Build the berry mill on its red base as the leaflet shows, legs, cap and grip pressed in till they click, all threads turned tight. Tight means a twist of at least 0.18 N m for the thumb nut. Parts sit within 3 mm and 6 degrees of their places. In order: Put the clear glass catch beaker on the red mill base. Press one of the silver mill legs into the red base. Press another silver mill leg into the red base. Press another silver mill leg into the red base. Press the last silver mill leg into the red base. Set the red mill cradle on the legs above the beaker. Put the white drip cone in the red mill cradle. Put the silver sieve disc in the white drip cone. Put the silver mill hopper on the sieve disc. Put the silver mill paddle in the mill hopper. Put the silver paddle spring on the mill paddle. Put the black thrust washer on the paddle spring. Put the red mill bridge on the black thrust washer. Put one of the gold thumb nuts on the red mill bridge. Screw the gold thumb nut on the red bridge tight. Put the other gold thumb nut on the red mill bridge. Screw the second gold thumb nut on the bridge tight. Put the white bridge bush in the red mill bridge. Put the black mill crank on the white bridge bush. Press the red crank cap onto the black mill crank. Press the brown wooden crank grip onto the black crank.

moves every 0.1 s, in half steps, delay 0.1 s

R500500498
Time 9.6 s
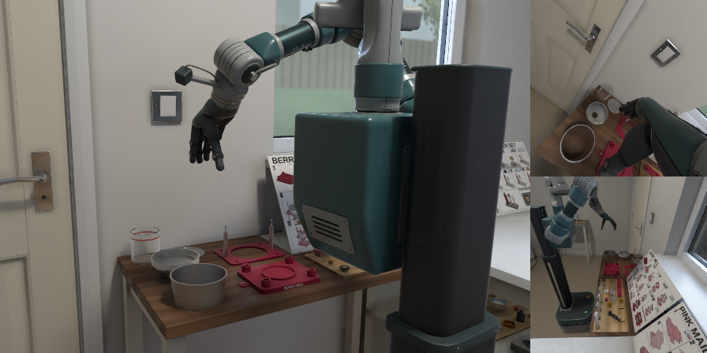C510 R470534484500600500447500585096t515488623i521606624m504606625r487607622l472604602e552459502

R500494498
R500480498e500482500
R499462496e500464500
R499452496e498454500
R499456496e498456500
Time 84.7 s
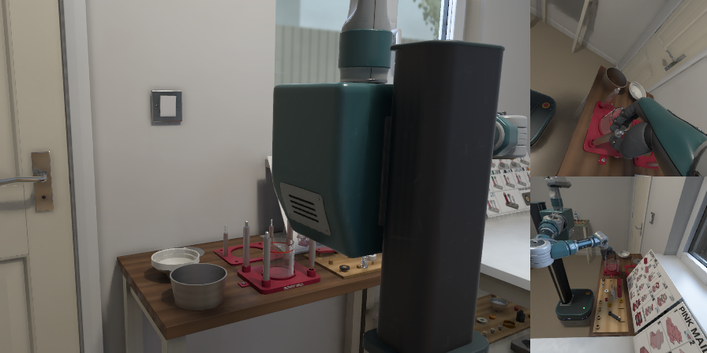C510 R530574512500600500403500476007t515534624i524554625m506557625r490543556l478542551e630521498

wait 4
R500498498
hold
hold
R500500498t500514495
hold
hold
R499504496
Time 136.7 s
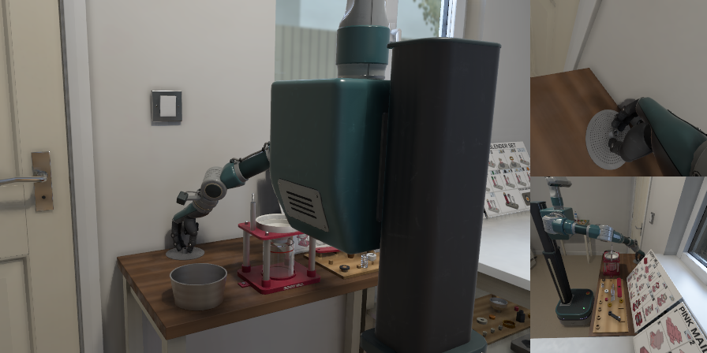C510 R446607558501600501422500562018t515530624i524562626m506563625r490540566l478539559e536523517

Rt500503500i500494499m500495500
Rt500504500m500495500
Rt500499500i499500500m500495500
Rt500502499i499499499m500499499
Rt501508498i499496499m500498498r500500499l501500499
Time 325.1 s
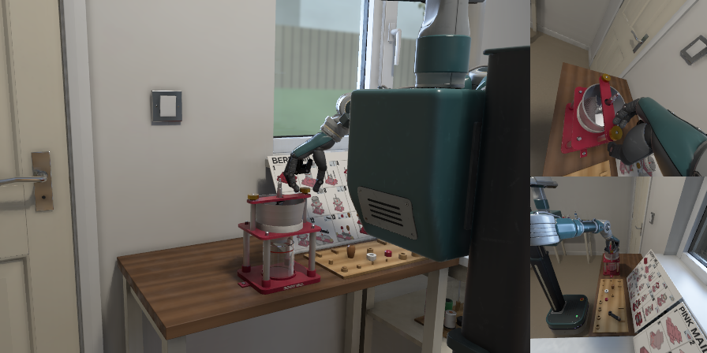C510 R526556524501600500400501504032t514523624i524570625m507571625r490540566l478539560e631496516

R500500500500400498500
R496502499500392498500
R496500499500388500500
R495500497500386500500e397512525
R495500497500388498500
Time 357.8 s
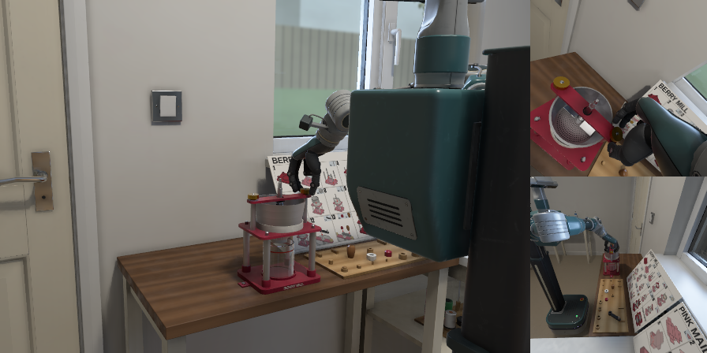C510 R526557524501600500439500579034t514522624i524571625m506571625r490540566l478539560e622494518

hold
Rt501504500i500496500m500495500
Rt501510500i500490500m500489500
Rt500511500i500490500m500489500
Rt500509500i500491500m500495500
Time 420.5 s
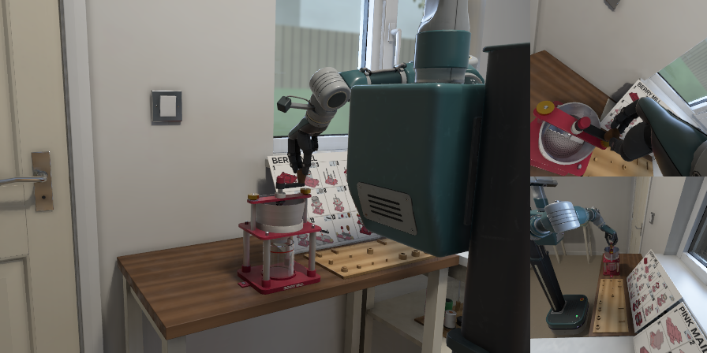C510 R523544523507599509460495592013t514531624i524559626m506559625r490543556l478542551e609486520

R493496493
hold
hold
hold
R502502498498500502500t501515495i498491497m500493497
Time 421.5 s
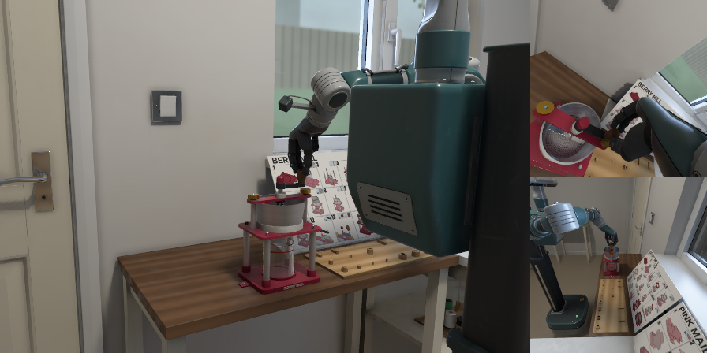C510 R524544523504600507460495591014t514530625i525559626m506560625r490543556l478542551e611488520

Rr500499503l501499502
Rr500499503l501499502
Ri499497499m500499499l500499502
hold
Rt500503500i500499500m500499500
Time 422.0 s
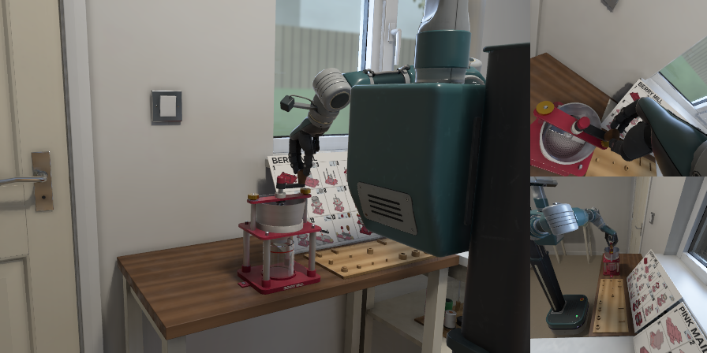C510 R524544523503600507460495591015t514530625i524559626m506560625r490541560l478540554e612488520

Rt500499500i500499500m500499500r500500499l500501499
Ri500501500m500501500
Rt500498500i500502500m500502500
Rt500498500i500503500m500503500
Rt500497500i500503500m500503500
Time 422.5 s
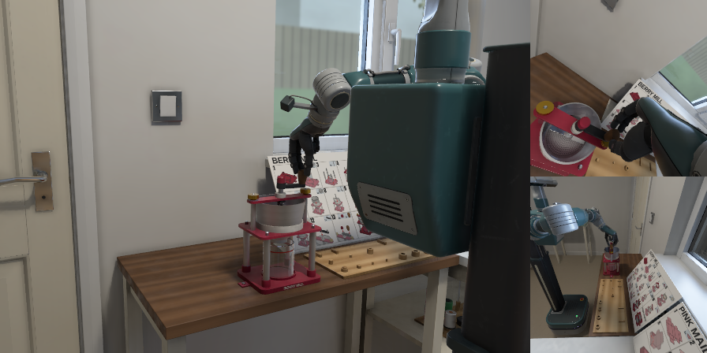C510 R524544523504600507460495591018t513528625i525561626m506561625r490541559l478541553e612488520

Rt501493499i500510499m500508500r500500502l501499502
Rt501489499i499514499m500513500l501498503
Rt501493499m500511500
Rr500500502l501499503
Rt501500500r500500502l500500502
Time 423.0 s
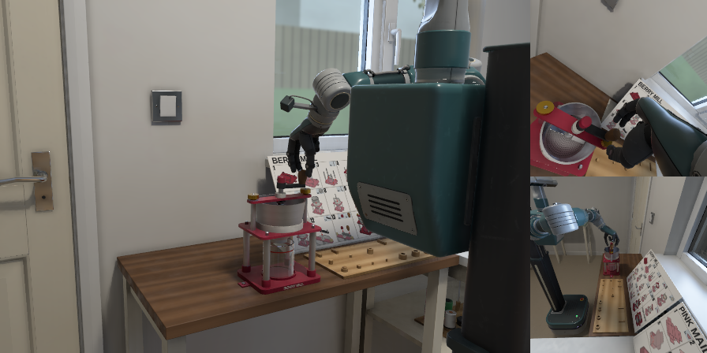C510 R524544523504600507460495591042t514518624i524575625m506575625r490541561l479539556e612488520

Rl500500502
Rr500500502l500500502
Rr500500502
hold
Rr500499501
R500488498r500499501
R499468496
R499444496
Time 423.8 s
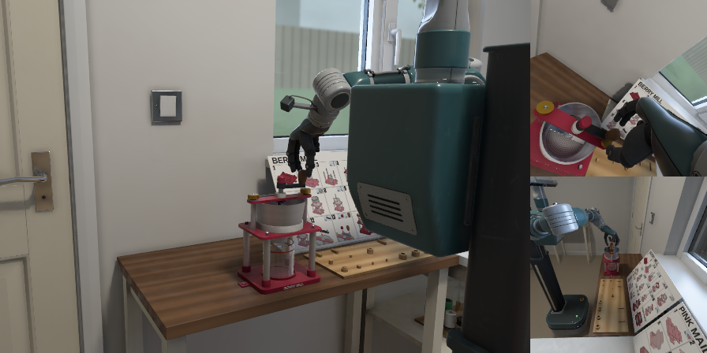C510 R524544523504600507460495591043t515518624i524576625m506575625r490540565l479539559e612488520

R497426494e506464487
R483424482
R461436462
R443458444i500499500
R431476436
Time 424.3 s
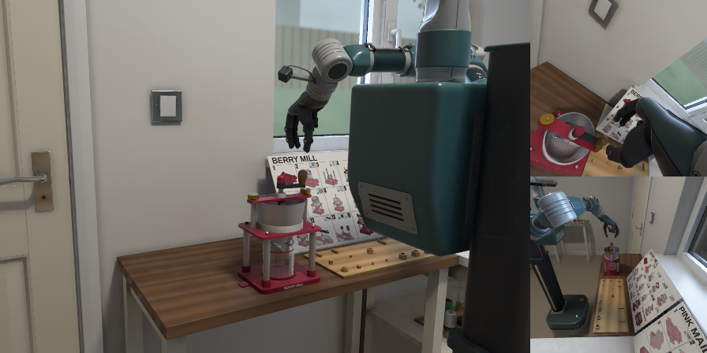C510 R521528520503600507460495591043t515518624i524576625m506575625r490540566l479539559e609480517

R431486434e417470489
R437490437e423472484
R449490447
R459494458
R471496472
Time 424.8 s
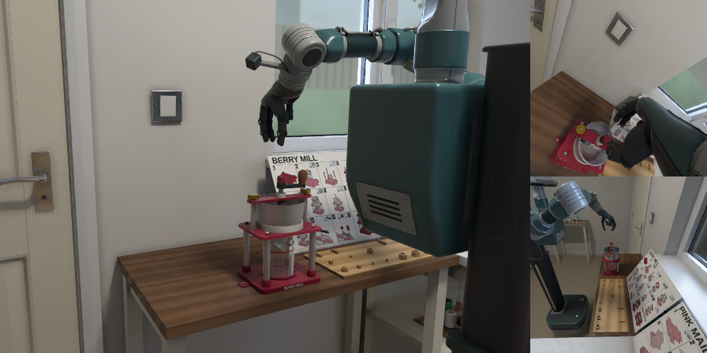C510 R505524506504600507460495591042t515518624i524575625m506575625r490540566l479539559e589472514

R485498484
hold
hold
hold
hold
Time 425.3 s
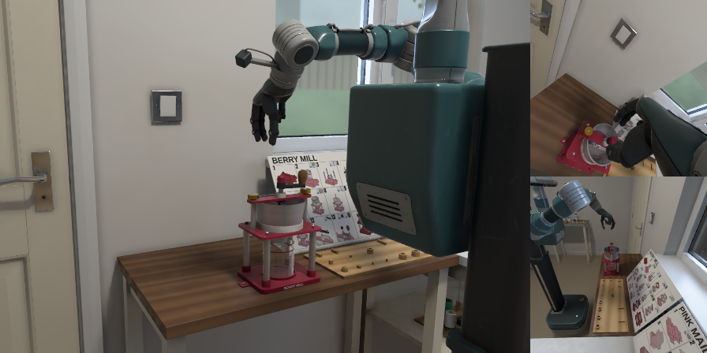C510 R501523502504600507460495591042t515518624i524575625m506575625r490540566l479539559e584472513

hold
hold
hold
hold
hold
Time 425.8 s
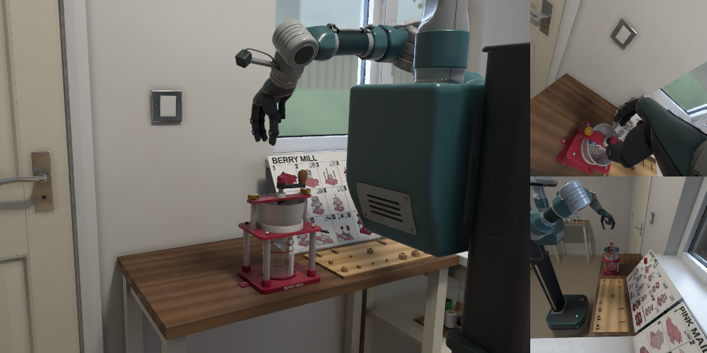C510 R501523502503600507460495591042t515518624i524575625m506575625r490540566l479539559e584472513

hold
hold
hold
hold
hold
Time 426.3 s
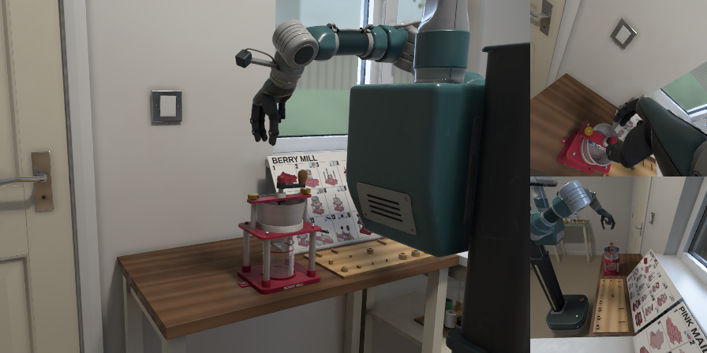C510 R501523502503600507460495591042t515518624i524575625m506575625r490540566l479539559e584472513

done
